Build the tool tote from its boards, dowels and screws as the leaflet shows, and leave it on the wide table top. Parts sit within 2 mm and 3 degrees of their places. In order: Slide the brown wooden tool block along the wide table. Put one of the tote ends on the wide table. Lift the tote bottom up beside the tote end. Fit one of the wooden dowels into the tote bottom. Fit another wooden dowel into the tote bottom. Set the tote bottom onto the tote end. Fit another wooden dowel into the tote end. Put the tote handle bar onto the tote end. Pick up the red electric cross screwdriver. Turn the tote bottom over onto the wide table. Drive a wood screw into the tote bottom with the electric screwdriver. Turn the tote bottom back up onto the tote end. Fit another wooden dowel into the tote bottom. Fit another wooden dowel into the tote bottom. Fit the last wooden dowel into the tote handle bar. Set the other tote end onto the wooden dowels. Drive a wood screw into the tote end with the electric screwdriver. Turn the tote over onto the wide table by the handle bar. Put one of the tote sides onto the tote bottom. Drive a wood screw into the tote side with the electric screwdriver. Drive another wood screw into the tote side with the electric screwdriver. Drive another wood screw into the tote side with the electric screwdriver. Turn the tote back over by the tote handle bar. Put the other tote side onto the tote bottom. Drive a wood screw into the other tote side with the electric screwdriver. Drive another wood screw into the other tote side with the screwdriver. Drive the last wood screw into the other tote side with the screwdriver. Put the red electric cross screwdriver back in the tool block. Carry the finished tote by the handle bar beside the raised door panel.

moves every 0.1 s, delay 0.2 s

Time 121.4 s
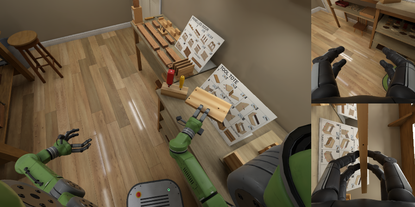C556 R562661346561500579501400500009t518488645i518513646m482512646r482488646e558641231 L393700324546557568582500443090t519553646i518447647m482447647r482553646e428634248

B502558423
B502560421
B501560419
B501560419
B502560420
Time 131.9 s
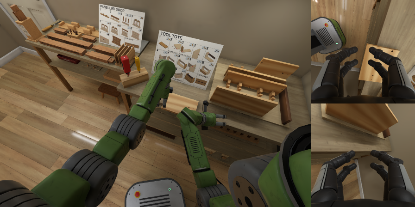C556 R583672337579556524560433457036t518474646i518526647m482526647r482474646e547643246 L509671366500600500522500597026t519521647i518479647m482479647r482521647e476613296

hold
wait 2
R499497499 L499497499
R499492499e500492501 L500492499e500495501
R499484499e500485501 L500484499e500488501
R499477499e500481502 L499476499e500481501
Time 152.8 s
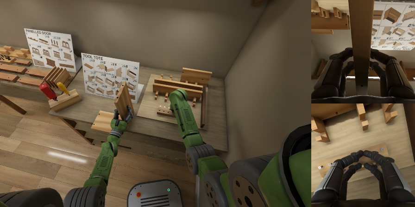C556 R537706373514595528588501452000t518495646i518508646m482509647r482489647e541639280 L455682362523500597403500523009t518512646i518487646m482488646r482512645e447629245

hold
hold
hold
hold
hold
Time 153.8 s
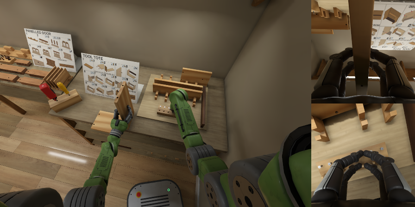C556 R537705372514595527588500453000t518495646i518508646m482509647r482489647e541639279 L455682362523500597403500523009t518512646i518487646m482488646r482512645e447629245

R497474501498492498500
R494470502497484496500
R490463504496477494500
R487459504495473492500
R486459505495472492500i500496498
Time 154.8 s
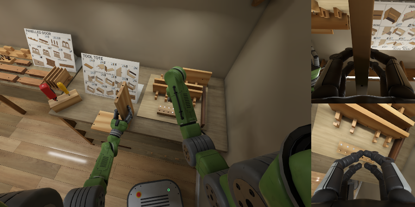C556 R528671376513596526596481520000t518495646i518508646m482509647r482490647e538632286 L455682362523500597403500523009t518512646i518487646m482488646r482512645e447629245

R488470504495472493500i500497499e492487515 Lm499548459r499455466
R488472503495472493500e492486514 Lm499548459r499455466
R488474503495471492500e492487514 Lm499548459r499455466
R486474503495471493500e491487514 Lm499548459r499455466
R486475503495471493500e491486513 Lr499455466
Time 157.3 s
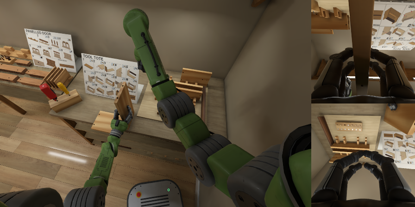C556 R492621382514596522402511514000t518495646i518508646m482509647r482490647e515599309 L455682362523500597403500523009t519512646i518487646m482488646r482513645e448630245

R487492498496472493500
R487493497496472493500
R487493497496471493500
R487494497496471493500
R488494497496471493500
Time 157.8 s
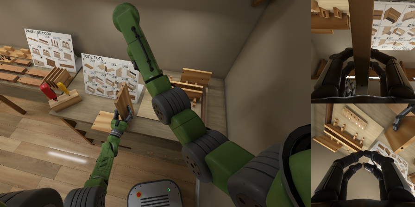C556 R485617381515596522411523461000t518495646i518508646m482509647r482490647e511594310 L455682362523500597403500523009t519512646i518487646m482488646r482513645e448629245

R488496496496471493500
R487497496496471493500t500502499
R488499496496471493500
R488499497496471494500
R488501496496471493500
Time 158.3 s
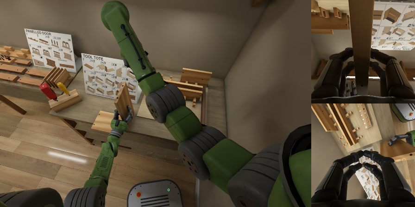C556 R478615380516596522447527420000t518495646i518508646m482509647r482490647e507591310 L455682362523500597403500523009t519512646i518487646m482488646r482513645e448629245

R489502496496471493500
R489505495496471493500
R489506495496471493500
R489508495496472493500
R489508495496472493500
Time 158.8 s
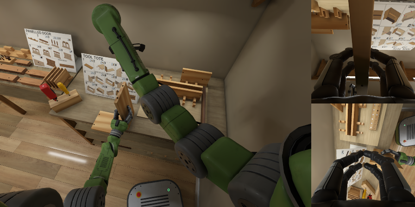C556 R471617379516596523500523403000t518495646i518508646m482509647r482490647e503592310 L455682362523500597403500523009t519512646i518487646m482488646r482513645e448629245

R487511494496471492500
R486514494497471492500
R486516493496471493500
R487516493496471493500
R490513495496471493500
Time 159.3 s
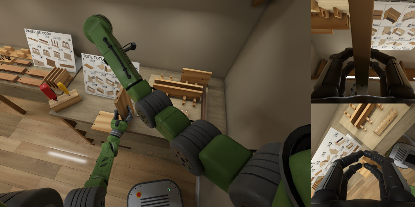C556 R464624377517595525551512415000t518495646i518508646m482509647r482490647e498597309 L455682362523500597403500523009t519512646i518487646m482488646r482513645e448629245

R494512496496473493500t500503499i500496498
R497513497498482496500
R499515498499491498500
R501509499i500497499
R501502499500499500500
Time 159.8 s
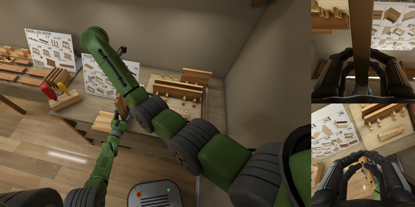C556 R460631375517595526583500444000t518495646i518507646m482509647r482490647e496602306 L455682362523500597403500523009t519512646i518487646m482488646r482513645e448629245

Re504491496
Rt500502499
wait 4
R503499499
hold
hold
Re503490496
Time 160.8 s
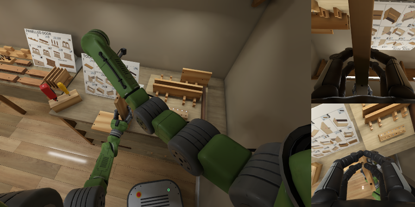C556 R460633375517595526584500446000t518495646i518508646m482509647r482490647e497603306 L455682362523500597403500523009t519512646i518487646m482488646r482513645e448629245

Re503490496
Rt500503499i500496499
hold
R501499498501500501500
R499497498502500505500
R498496498503500508500t500502499
R499498499502500506500
hold
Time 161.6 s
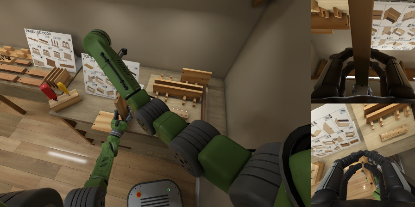C556 R459632375513595528584505446000t518495646i518508646m482509647r482490647e498604305 L455682362523500597403500523009t519512646i518487646m482488646r482513645e448629245

R501499499
hold
hold
R501499499502500496500
R500499499504500493500
R500499498503500494500 Lt499468480m500548458
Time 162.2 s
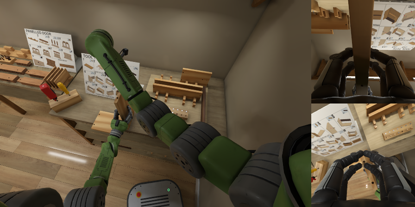C556 R459632375509595529584508446000t518495646i518508646m482509647r482490647e499606305 L455682362523500597403500523009t519512646i518487646m482488646r482513645e448629245

hold
R501499499
hold
hold
R501501499
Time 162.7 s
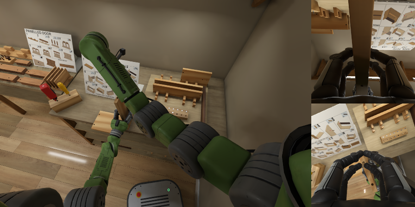C556 R459632375516593532584504446000t518495646i518508646m482509647r482490647e497606304 L455682362523500597403500523009t518512646i518487646m482488646r482513645e448630245

R500503499
R500504499
R501503499
R501503499
R501503499
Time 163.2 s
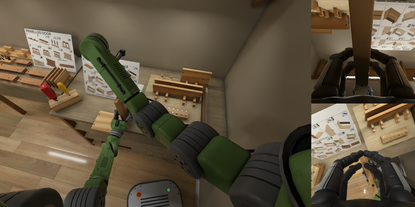C556 R459633375516593532584504446000t518495646i518508646m482509647r482490647e497606304 L455682362523500597403500523009t518512646i518487646m482488646r482513645e448629245

R501503499
hold
hold
R501499499
hold
hold
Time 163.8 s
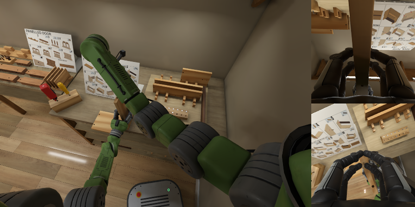C556 R458634376516593532584504446000t518495646i518508646m482510647r482490647e497606304 L455682362523500597403500523009t518512646i518487646m482488646r482513645e448630245

hold
hold
R502501499t500497500i500502500m500498499r500502499
Rt500484501i500515501m500511500r500489500
R502501499t500474501i500524501m500522500r500478500
R501501499t500476500i500524500m500523500r500477500
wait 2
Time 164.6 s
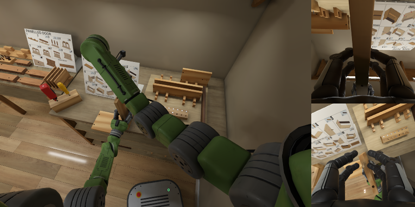C556 R459635376516593532584504446032t518475647i518523647m482523647r482477647e497606304 L455682362523500597403500523009t518512646i518487646m482488646r482513645e448629245

hold
hold
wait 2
R502499499495500503500
R502500501489500506500
R503500503485500508500
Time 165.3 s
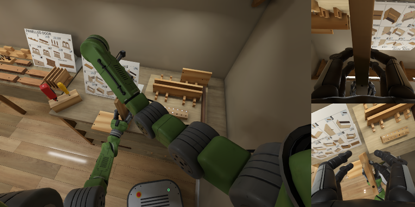C556 R459635376516593532584504446052t518466647i518534647m482534647r482466647e497606303 L455682362523500597403500523009t518512646i518487646m482488646r482513645e448629245

R503500502484499508500
R503500502485500508500
R503501501487500507500
R503503500492500505500
R502505499
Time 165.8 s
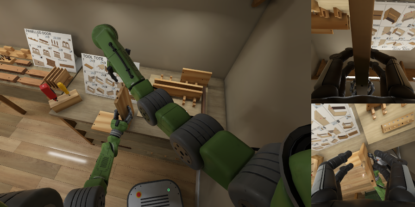C556 R459636376504600508584501446052t518466647i518534647m482534647r482466647e500597312 L455682362523500597403500523009t518512646i518487646m482488646r482513645e448629245

R501507499499500501500
R500507498
R499512496
R498519494
R498529494
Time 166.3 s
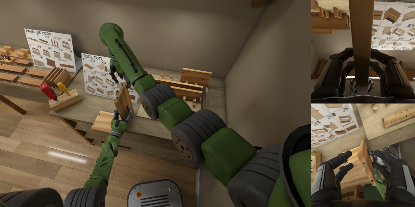C556 R459639376500600500584500446052t518466647i518534647m482534647r482466647e502596314 L455682362523500597403500523009t518512646i518487646m482488646r482513645e448629245

R499537495
R500540497
R501536498
R501529499
R501522499
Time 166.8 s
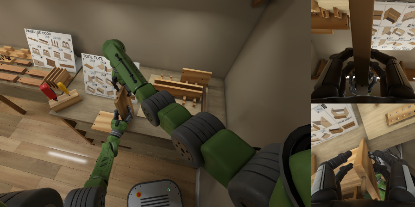C556 R458655374500600500584500446052t518466647i518534647m482534647r482466647e502602312 L455682362523500597403500523009t518512646i518487646m482488646r482513645e448629245

R502525497
R503528497
R504527497
hold
R506523495
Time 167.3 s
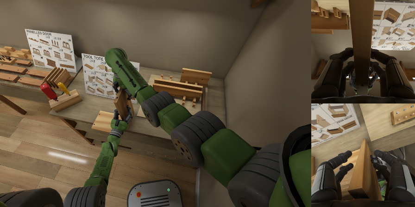C556 R456663376498600502584503446052t518466647i518534647m482534647r482466647e502602313 L455683363522500597403500522009t518512646i518487646m482488646r482513646e447630247

hold
hold
R506527495
R505530495
R506529495
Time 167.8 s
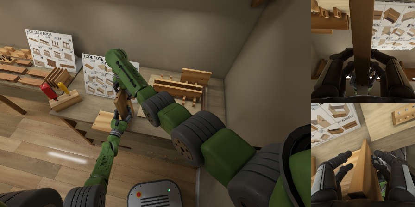C556 R456663377497600503584504446052t518466647i518534647m482534647r482466647e502603313 L455683363522500597403500522009t518512646i518487646m482488646r482513646e447630247

hold
hold
R507515494t500505500i500495500m500495500r500505500
R507500494
R505483496t500505500i500495500m500495500r500505500
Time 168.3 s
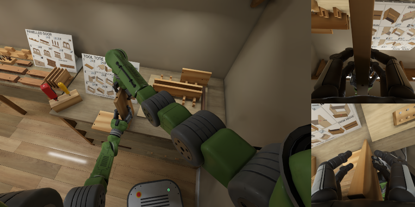C556 R456664378497600503584504446052t518466647i518534647m482534647r482466647e502602314 L455683364522500598402500522009t518512646i518487646m482488646r482513646e447630248

R502465497t500504499i500494499m500494499r500506499
R500450498t500513497i500481495m500481495r500519495
R501447497500501499500t500503499i500496499m500495499r500505499
R504455499500505499500t500497501i500504501m500503501r500496501
R505466500500511500500m500509502
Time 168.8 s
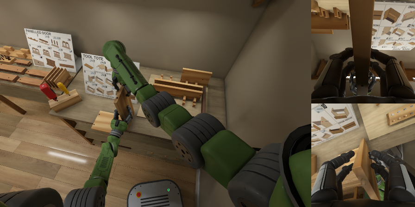C556 R458651374499600501584501446034t518475646i518524645m482525646r482476646e503602312 L455682362523500597403500523009t518512646i518487646m482488646r482513646e448629245

R508473501500520501500t500496501
R511475502500527501500m500502500e503491505
R514477504500530500500
R516479505500530500500
R517483504500530501500
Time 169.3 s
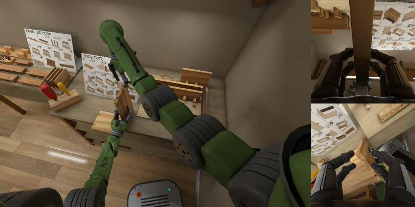C556 R460634375499600502566502425040t518472647i518528646m482529647r482472646e503596314 L455682362523500597403500523009t518512646i518487646m482488646r482513646e448629245

R516486504501531501500
R515488504501531501500
R514490503500530500500
R514492503500530500500
R515493503501531501500
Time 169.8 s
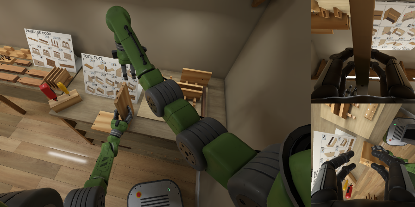C556 R468625378499600504516504401040t518472647i518528646m482528646r482472647e506591315 L455682362523500597403500523009t518512646i518487646m482488646r482513646e448629245

R515496502501530501500
R515496502501530501500
R515498502501530502500
R515500502501530502500
R516501502501530502500
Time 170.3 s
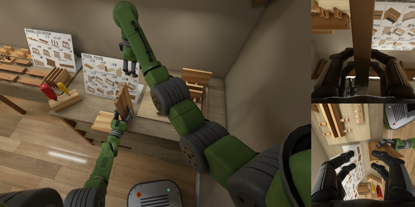C556 R475622380500600506460505408040t518472647i518528646m482528646r482472647e511588314 L455682362523500597403500523009t518512646i518487646m482488646r482513646e448629245

R516502501501530502500
R516503501501530502500
R516504501501531502500
R516505501501530502500
R516506500501530502500
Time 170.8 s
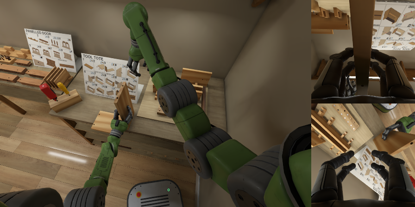C556 R483623382499600508417504444040t518472647i518528646m482528646r482472647e516588312 L455682362523500597403500523009t518512646i518487646m482488646r482513646e448629245

R516507500501530502500 Lt501468480i499548460m499548458
R516507500501530502500
R516508500501530502500
R515508499502530503500
R515509499502530503500
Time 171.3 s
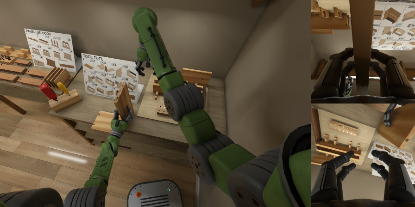C556 R492626383501599510400501497040t518472647i518528646m482528646r482472647e520590310 L455682362523500597403500523009t519512646i518487646m482488646r482513646e447629245

R515509499502530503500
R515510498502530503500
R516511498502530504500
R517511498502530504500
R517512498502530503500
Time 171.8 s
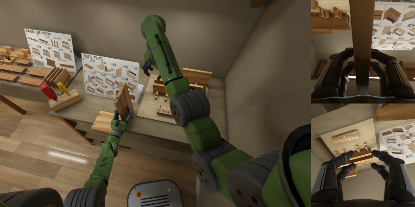C556 R500631383502599513414495551040t518472647i518528646m482528646r482472647e525593306 L455682362523500597403500523009t519512646i518487646m482488646r482513646e447629245

R516513497502530503500
R516514497502530503500
R516515497502530503500
R516515497503530504500
R515515496503530505500
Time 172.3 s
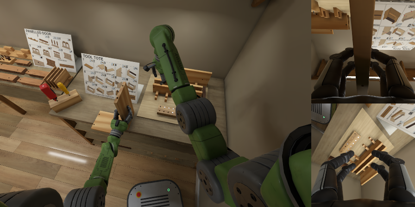C556 R508638382503599516455488588040t518472647i518528646m482528646r482472647e529597302 L455682362523500597403500523009t519512646i518487646m482488646r482513646e447629245

R515515496503530505500
R515515496503529504500
R515517496503529504500e507498488 Le500502501
R516518495504529505500
R516519495504530505500
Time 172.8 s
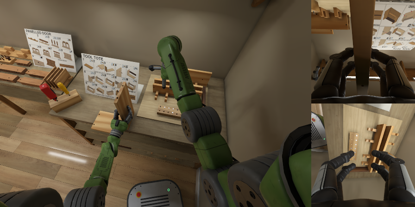C556 R516647381505598518509481598040t518472647i518528646m482528646r482472647e533601296 L455682362523500597403500523009t519512646i518487646m482488646r482513646e447629245

R517522494503530504500
R517522495503530504500
R516523495504530505500
R515524495504529505500
R514525494504529506500
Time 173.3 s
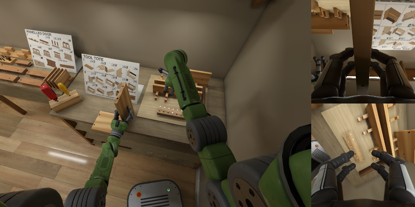C556 R525659379507597521561479577041t518472647i518528646m482528646r482472647e537605291 L455683362523500597403500523009t519512646i518487646m482488646r482513646e447631245

R513527493505529506500
R513530493505529506500
R514533493505529506500
R515534493505530506500
R514533493505529506500
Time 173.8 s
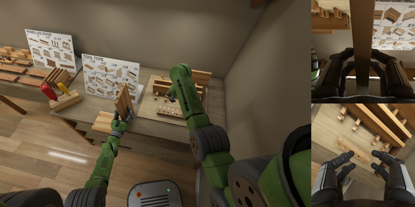C556 R533673376509597524593483532041t518472647i518528646m482528646r482472647e540610285 L455683362523500597403500523009t519512646i518487646m482488646r482513646e447631245

R513531493505526505500
R512528494505524505500
R511524495504521504500
R509521495503518504500
R507518496503515503500
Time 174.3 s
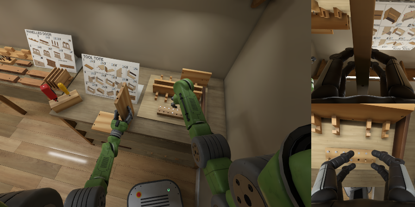C556 R540690373512596527598493481041t518472647i518528646m482528646r482472647e542617281 L455683362523500597403500523009t519512646i518487646m482488646r482513646e447631245

R506515496502513502500
R504510497502510502500
R503507497502506501500
R502503498501503500500
hold
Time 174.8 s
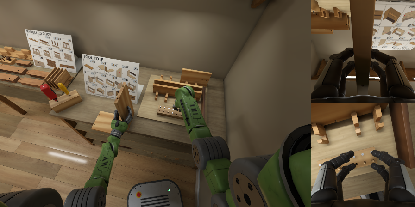C556 R544700372514595527589500455041t518472647i518528646m482528646r482472647e543620280 L455683362523500597403500523009t519512646i518487646m482488646r482513646e447631245

hold
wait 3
R499500500
hold
hold
hold
